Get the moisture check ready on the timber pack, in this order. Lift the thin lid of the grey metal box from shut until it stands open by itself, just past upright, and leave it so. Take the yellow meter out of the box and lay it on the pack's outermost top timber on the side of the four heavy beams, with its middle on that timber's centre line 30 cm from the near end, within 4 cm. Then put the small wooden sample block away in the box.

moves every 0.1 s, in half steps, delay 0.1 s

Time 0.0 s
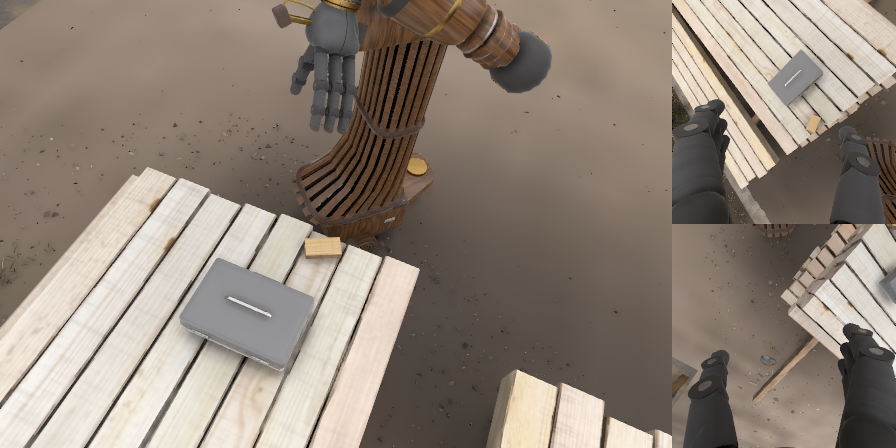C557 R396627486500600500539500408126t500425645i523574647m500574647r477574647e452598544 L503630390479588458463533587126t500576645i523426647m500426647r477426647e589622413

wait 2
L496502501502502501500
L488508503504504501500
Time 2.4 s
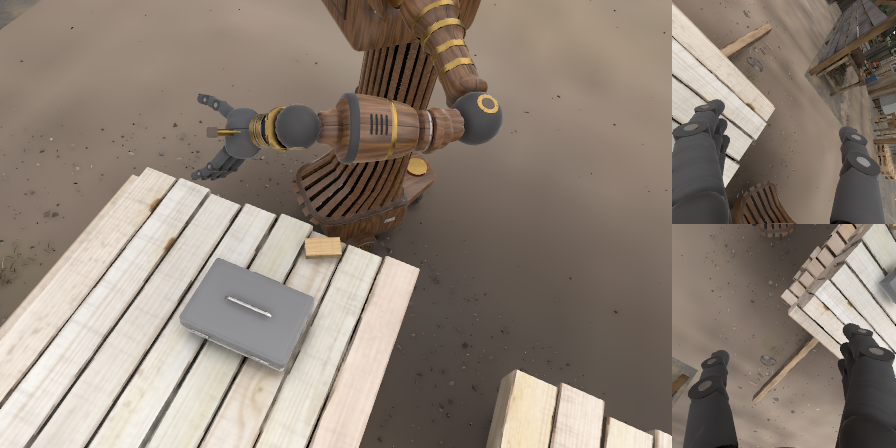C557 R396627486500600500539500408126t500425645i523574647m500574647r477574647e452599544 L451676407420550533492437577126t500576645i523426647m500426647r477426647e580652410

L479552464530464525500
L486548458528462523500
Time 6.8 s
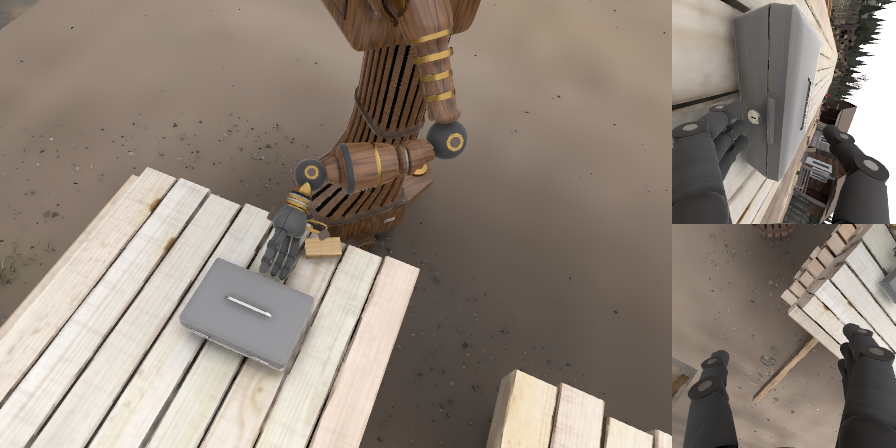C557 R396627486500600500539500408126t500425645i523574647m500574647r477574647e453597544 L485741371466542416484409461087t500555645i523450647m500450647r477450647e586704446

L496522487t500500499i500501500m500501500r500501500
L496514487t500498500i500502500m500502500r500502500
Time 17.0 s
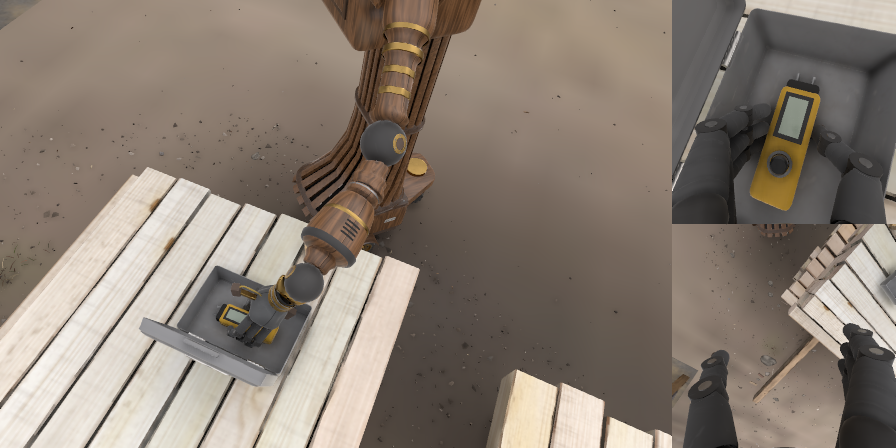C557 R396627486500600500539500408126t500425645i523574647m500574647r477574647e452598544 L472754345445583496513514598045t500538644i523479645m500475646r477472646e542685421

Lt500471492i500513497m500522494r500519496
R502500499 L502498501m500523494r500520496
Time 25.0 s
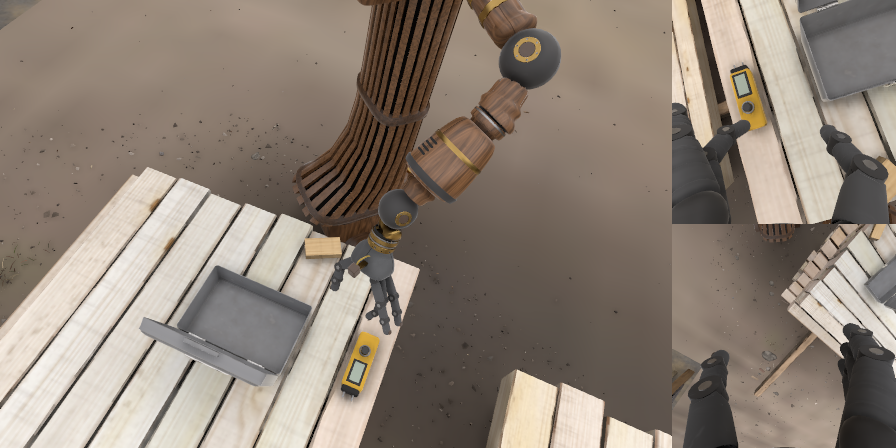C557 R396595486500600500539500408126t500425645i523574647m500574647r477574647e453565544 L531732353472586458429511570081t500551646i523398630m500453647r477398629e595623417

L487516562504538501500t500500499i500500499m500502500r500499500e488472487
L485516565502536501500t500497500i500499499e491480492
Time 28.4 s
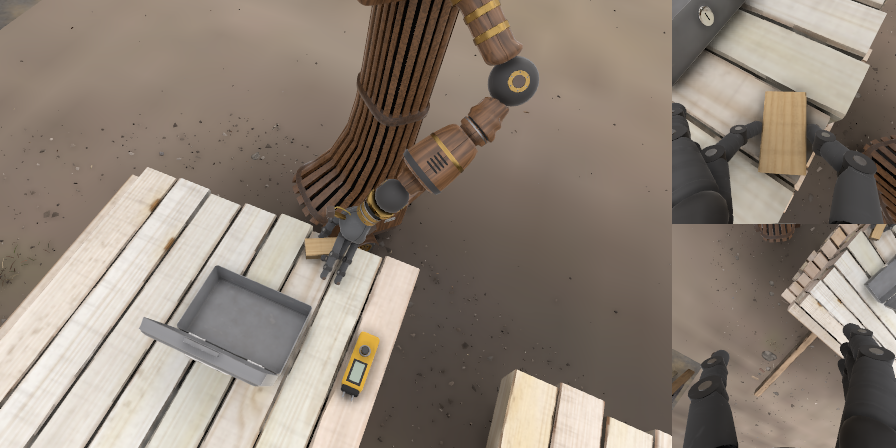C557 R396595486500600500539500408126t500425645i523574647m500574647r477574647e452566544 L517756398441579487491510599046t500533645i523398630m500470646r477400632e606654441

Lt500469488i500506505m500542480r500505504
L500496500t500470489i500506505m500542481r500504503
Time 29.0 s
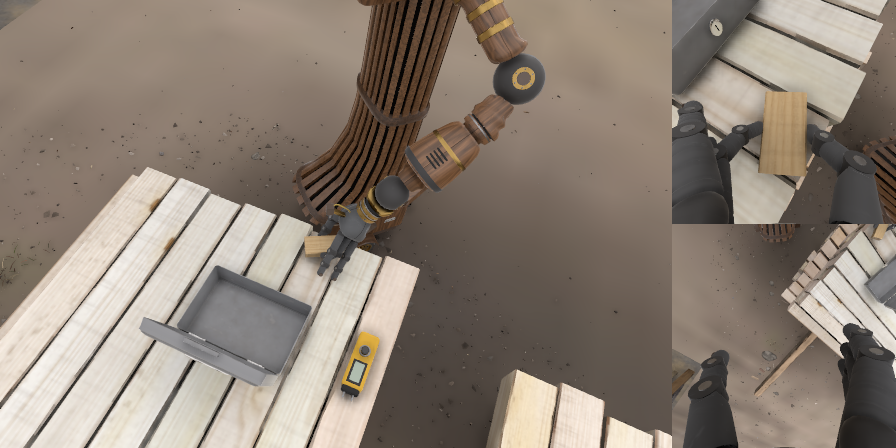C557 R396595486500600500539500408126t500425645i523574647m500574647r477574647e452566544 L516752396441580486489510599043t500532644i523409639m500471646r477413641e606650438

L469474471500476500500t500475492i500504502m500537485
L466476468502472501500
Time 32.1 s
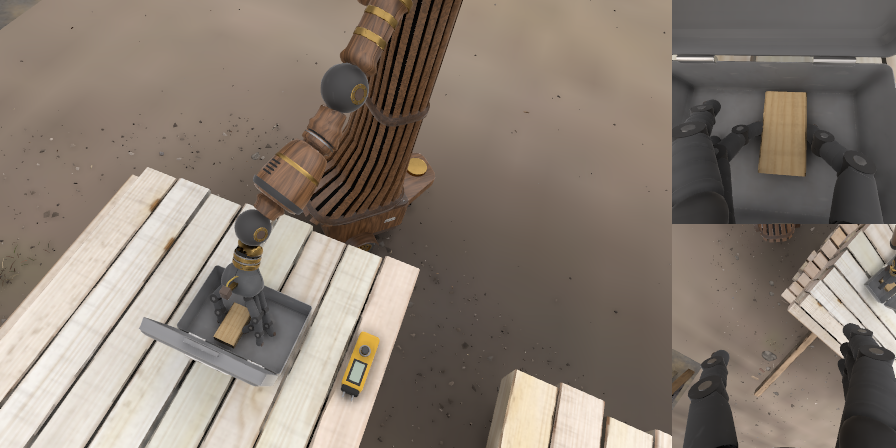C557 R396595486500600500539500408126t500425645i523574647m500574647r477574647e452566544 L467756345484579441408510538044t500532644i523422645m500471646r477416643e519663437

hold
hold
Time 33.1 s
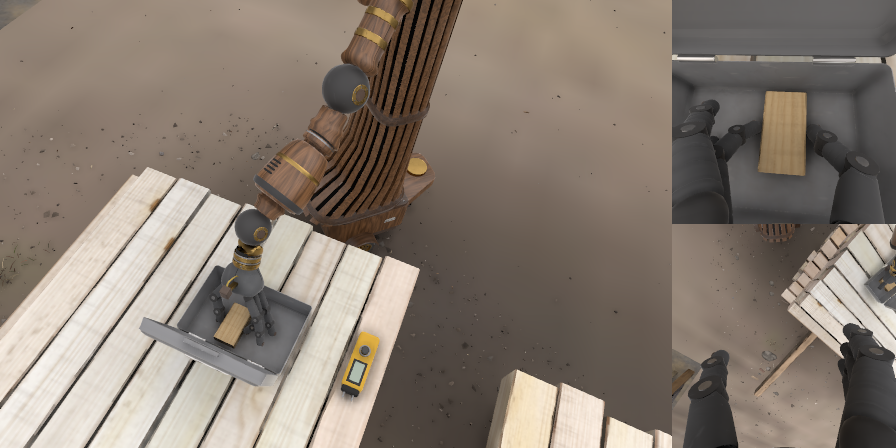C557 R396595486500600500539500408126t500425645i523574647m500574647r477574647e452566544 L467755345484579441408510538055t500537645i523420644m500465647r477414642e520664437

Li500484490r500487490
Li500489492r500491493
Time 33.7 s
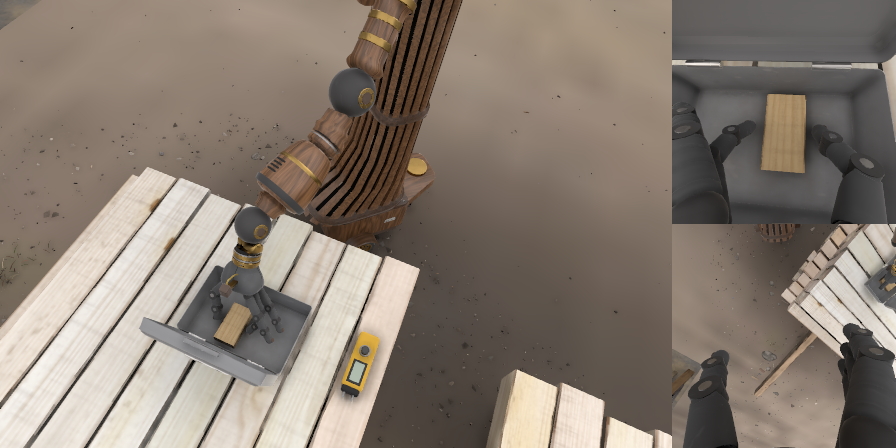C557 R396595486500600500539500408126t500425645i523574647m500574647r477574647e452566544 L467752345484579441408510538065t500542645i523401633m500459647r477398630e524666438

L506436515
L511434524497500503500i500497498
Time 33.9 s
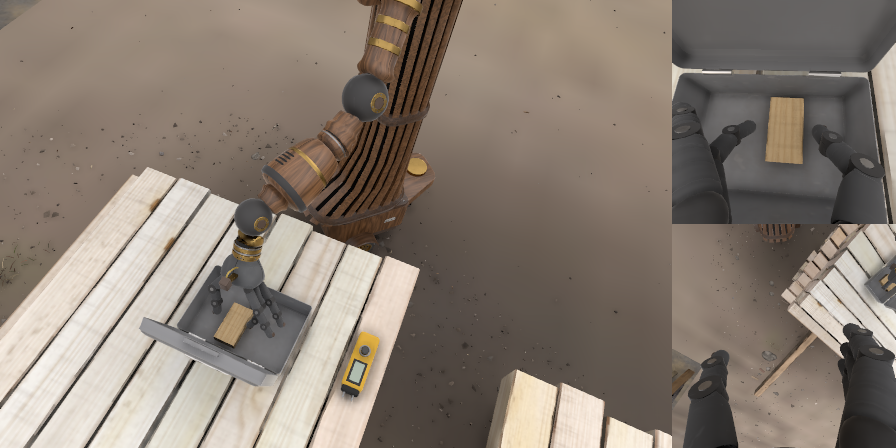C557 R396595486500600500539500408126t500425645i523574647m500574647r477574647e452566544 L468746346484579441408510538065t500542645i523401633m500459647r477398629e531670439

L514436535495500506500
L521442550493500506500i500496496
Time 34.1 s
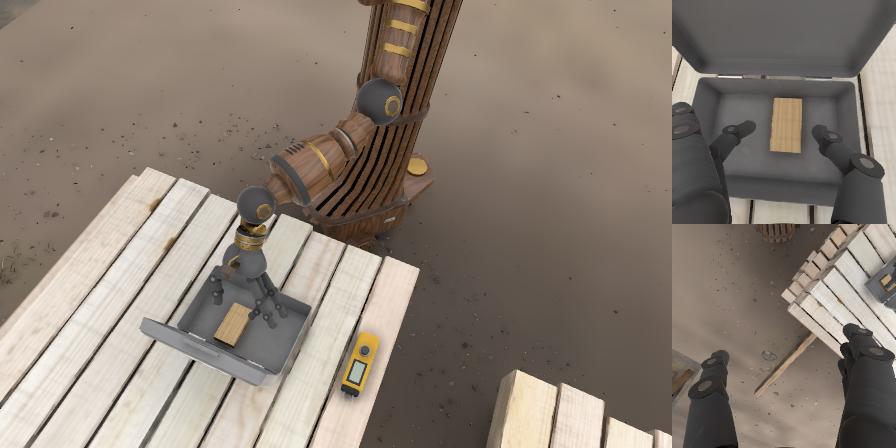C557 R396595486500600500539500408126t500425645i523574647m500574647r477574647e452566544 L469739350483578440408509538065t500542645i523400632m500459647r477398629e539673440

L526446561492502509500i500498498
L530450566493502510500
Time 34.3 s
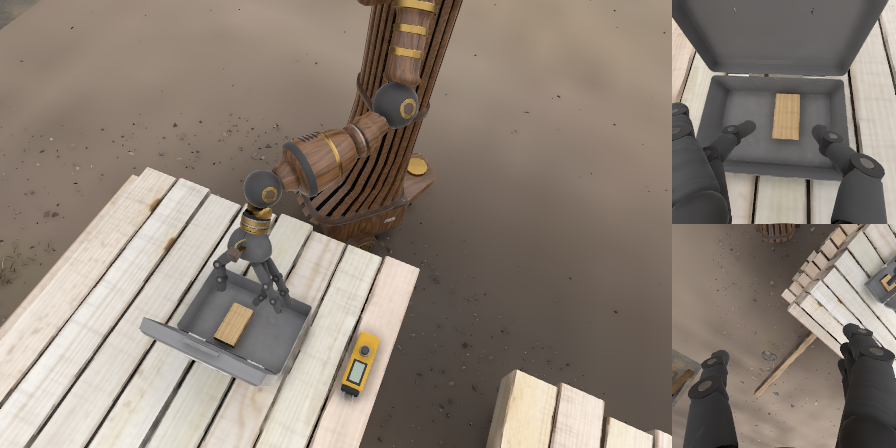C557 R396595486500600500539500408126t500425645i523574647m500574647r477574647e452566544 L471732356481576438408508538065t500542645i523398630m500459647r477398629e549675441

L528454567493502510500
L522462556494500508500
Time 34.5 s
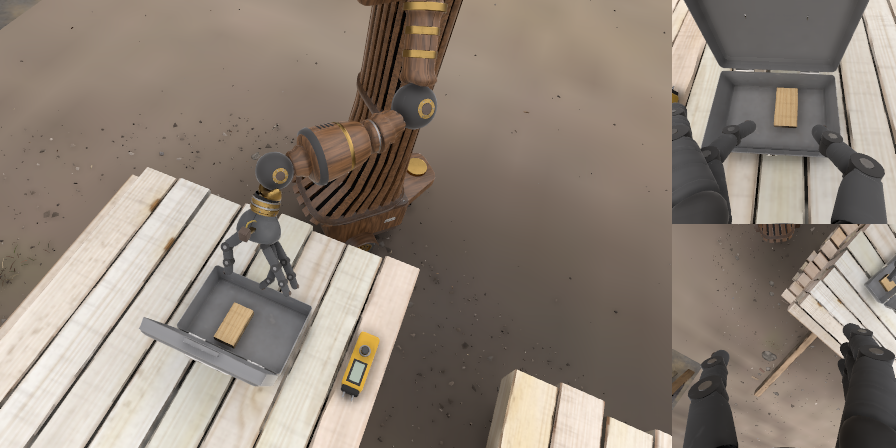C557 R396595486500600500539500408126t500425645i523574647m500574647r477574647e452566544 L475727363478574436408505539065t500542645i523398629m500459647r477398629e559676442

L516472541495500506500
L509482524497500503500
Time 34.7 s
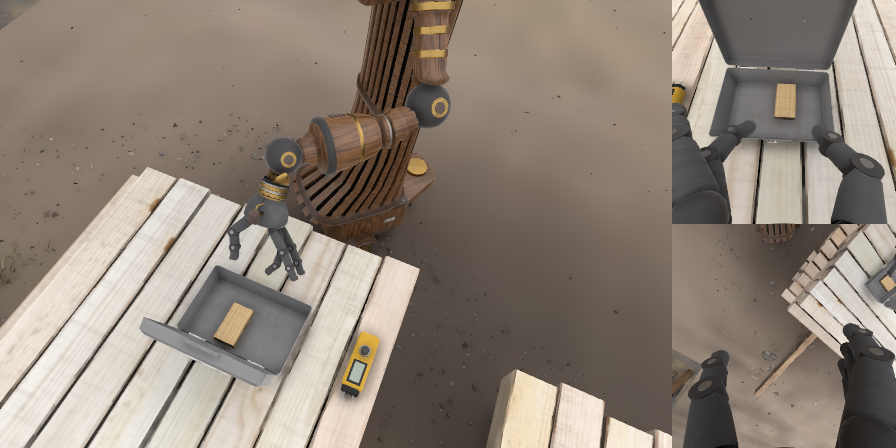C557 R396595486500600500539500408126t500425645i523574647m500574647r477574647e452566544 L477723369476572435408504539065t500542645i523398629m500459647r477398629e567676443

hold
hold
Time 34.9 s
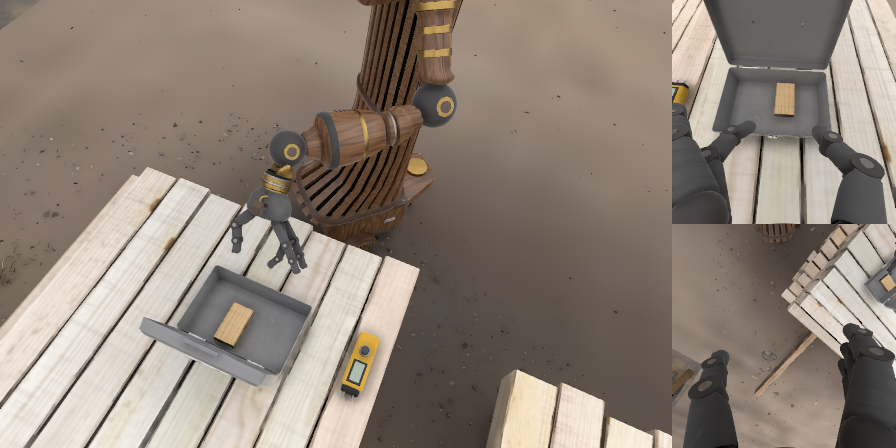C557 R396595486500600500539500408126t500425645i523574647m500574647r477574647e452566544 L478722371475571434408504538065t500542645i523398629m500459647r477398629e570676444

hold
hold
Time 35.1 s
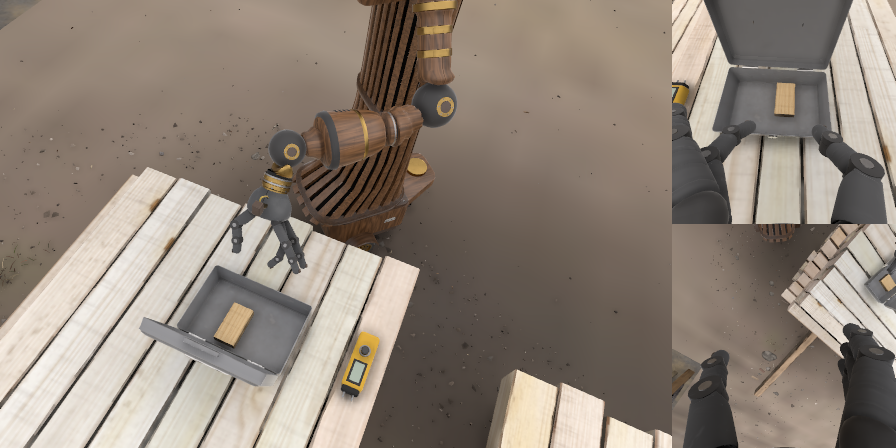C557 R396595486500600500539500408126t500425645i523574647m500574647r477574647e452566544 L478722371475571434408504538065t500542645i523398629m500459647r477398629e570676444

hold
hold
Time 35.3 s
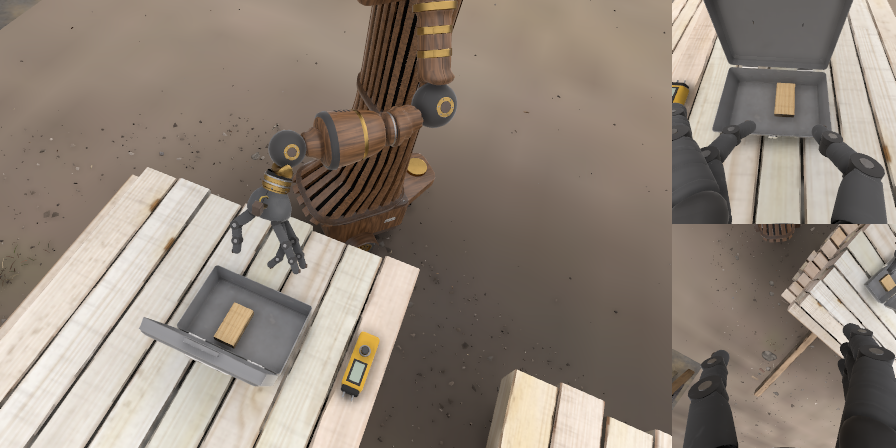C557 R396595486500600500539500408126t500425645i523574647m500574647r477574647e452566544 L478722371475571434408504538065t500542645i523398629m500459647r477398629e570676444

hold
hold
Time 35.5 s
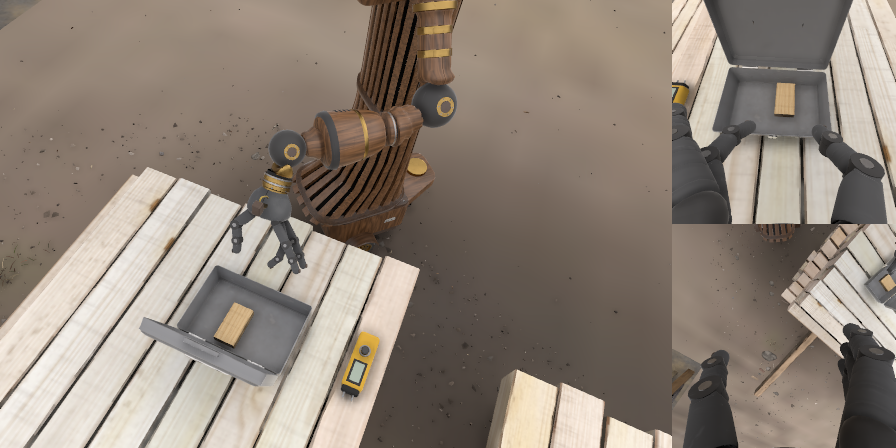C557 R396595486500600500539500408126t500425645i523574647m500574647r477574647e452566544 L478722371475571434408503538065t500542645i523398629m500459647r477398629e570676444

hold
hold
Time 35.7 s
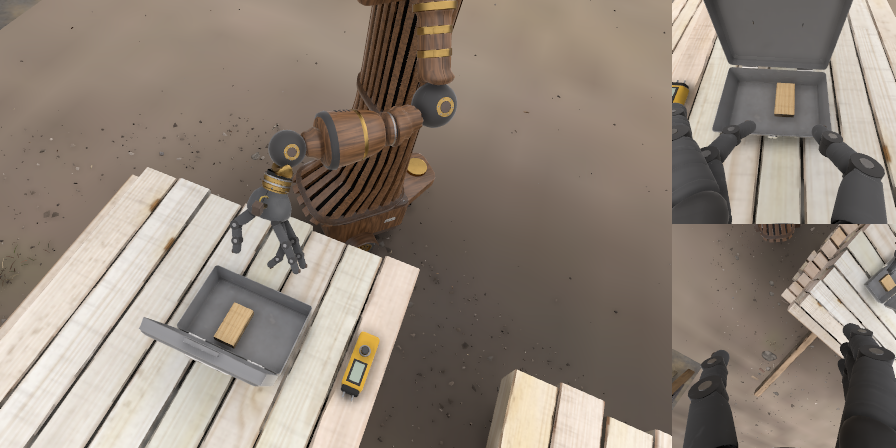C557 R396595486500600500539500408126t500425645i523574647m500574647r477574647e452566544 L478722371475571434408504539065t500542645i523398629m500459647r477398629e570676444

hold
hold
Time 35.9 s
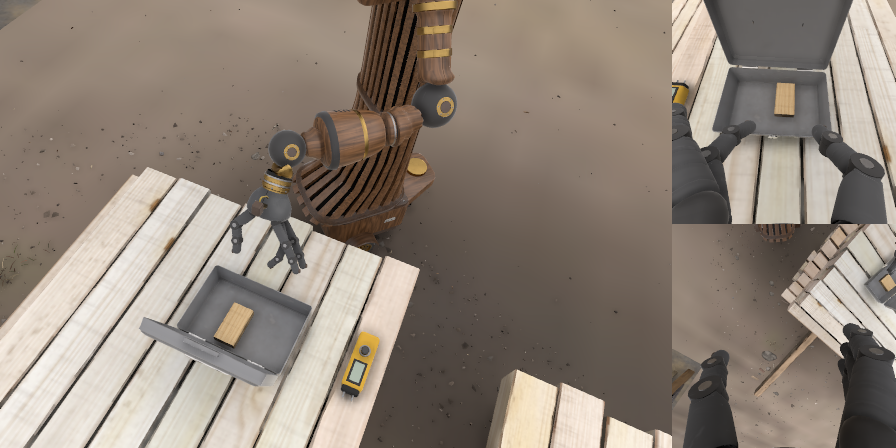C557 R396595486500600500539500408126t500425645i523574647m500574647r477574647e452566544 L478722370475571434408504539065t500542645i523398629m500459647r477398629e570676444

done
